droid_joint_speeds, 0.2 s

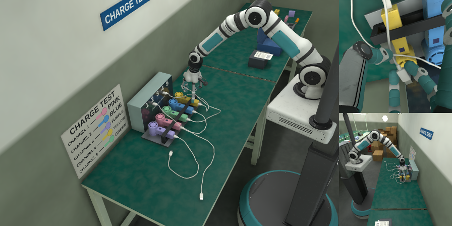R joints -11 45 92 -2 31 -17, 682 116 126, 20 2 -98, 85 49 19, 26, tips 0 -20 144, 93 -30 143, 15 16 145, -14 16 145, -102 -33 139. Torso joints 759. Base. Camera -248 1257 1218, 53 -54 -65, -75 -65 -7

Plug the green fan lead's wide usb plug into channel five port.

[-0.14, -0.05, 0.07, -0.02, -0.41, 0.86, 0.85, 0.000, 0.000, 0.000, 0.000, 0.000, 0.000, 0.000, 0.000, 0.000, 0.000, 0.000, 0.000, 0.000, 0.000, 0.000, 0.000, 0.000, 0.000, 0.00]
